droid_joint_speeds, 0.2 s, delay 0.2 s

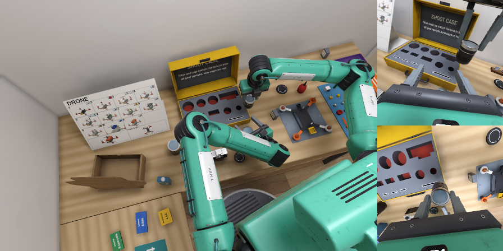R joints 75 45 -71 111 -97 102 -96, 540 -206 210, -1 0 -100, -34 -94 0, 46. L joints 93 -16 -122 111 -151 109 -45, 466 -137 156, 94 -1 -34, -1 -100 0, 77. Torso joints 655. Base. Camera 189 226 1097, 39 -14 -91, -49 -87 -8

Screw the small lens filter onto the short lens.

[0.20, -0.21, -0.09, 0.02, 0.14, 0.03, -1.70, 0.67, 0.00, 0.00, 0.00, 0.00, 0.00, 0.00, 0.00, 0.30, -0.001, 0.000, 0.000, 0.00]
